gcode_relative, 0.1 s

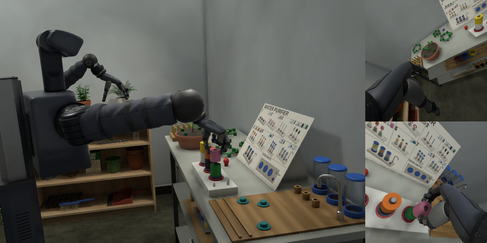R 559 -245 145, -1 -2 -100, 79 -61 1, 31, tips 15 20 124, 24 66 125, 6 67 126, -11 43 56, -22 42 51. L 404 378 313, 0 0 -100, -98 18 0, 96, tips 15 12 123, 21 -106 124, 4 -106 125, -13 -107 122, -28 -104 102. Base. Camera -161 -1179 502, 51 83 -20, 84 -53 -5

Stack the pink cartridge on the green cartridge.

T1 G91 G1 X0.2 Y0.0 Z-1.8 A0.0 B0.0 C0.0 S16.8
